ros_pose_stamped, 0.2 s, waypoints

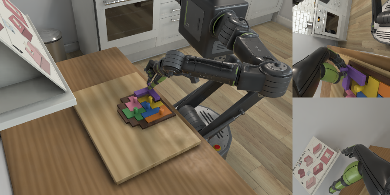R 460 48 411, 60 80 6, 80 -59 -4, 96, tips 15 -12 123, 21 106 124, 4 106 125, -13 107 122, -28 104 102. L 380 220 74, 44 -21 -87, 44 90 1, 8, tips 15 -34 125, 24 -56 125, 6 -59 126, -10 -37 63, -21 -40 55. Camera 679 983 719, -26 -71 -66, -94 34 1
right_pose: {position: {x: 0.4604, y: 0.0477, z: 0.4110}, orientation: {x: -0.618, y: -0.296, z: -0.644, w: 0.339}}
right_gripper: {position: 0.0960}
right_thumb: {thumb_x: 0.0149, thumb_y: -0.0120, thumb_z: 0.1231}
right_index: {index_x: 0.0211, index_y: 0.1056, index_z: 0.1242}
right_middle: {middle_x: 0.0039, middle_y: 0.1063, middle_z: 0.1253}
right_ring: {ring_x: -0.0126, ring_y: 0.1067, ring_z: 0.1216}
right_little: {little_x: -0.0282, little_y: 0.1043, little_z: 0.1022}
left_pose: {position: {x: 0.3796, y: 0.2203, z: 0.0737}, orientation: {x: 0.219, y: 0.943, z: -0.053, w: 0.244}}
left_gripper: {position: 0.0081}
left_thumb: {thumb_x: 0.0154, thumb_y: -0.0343, thumb_z: 0.1248}
left_index: {index_x: 0.0236, index_y: -0.0559, index_z: 0.1252}
left_middle: {middle_x: 0.0062, middle_y: -0.0589, middle_z: 0.1259}
left_ring: {ring_x: -0.0096, ring_y: -0.0365, ring_z: 0.0628}
left_little: {little_x: -0.0207, little_y: -0.0402, little_z: 0.0554}

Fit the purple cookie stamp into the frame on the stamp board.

right_pose: {position: {x: 0.4604, y: 0.0476, z: 0.4111}, orientation: {x: -0.618, y: -0.296, z: -0.645, w: 0.339}}
left_pose: {position: {x: 0.3795, y: 0.2209, z: 0.0661}, orientation: {x: 0.219, y: 0.943, z: -0.053, w: 0.245}}
left_gripper: {position: 0.0000}
left_thumb: {thumb_x: 0.0162, thumb_y: -0.0435, thumb_z: 0.1216}
left_index: {index_x: 0.0233, index_y: -0.0533, index_z: 0.1242}
left_middle: {middle_x: 0.0064, middle_y: -0.0532, middle_z: 0.1233}
left_ring: {ring_x: -0.0097, ring_y: -0.0365, ring_z: 0.0627}
left_little: {little_x: -0.0203, little_y: -0.0403, little_z: 0.0554}
